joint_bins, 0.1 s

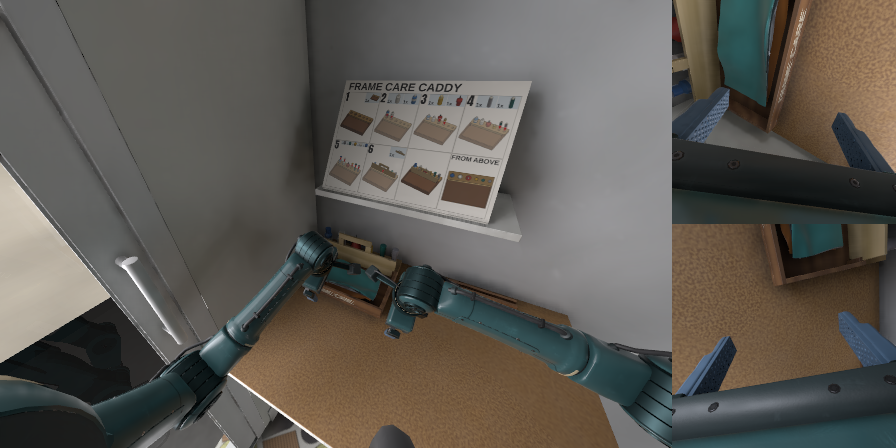R joints 59 27 -77 106 37 -85 -2, 491 -56 150, 47 5 -88, 86 -24 44, 109. L joints 32 12 -30 99 9 -98 106, 547 146 154, 47 6 -88, -86 24 -44, 110. Torso joints 479. Base. Head 12 33. Camera 117 18 628, 82 17 -54, 21 -98 0

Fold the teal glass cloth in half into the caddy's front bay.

126 135 128 139 126 126 130 254 124 127 125 136 124 125 132 255 128 128 128 128 128 128
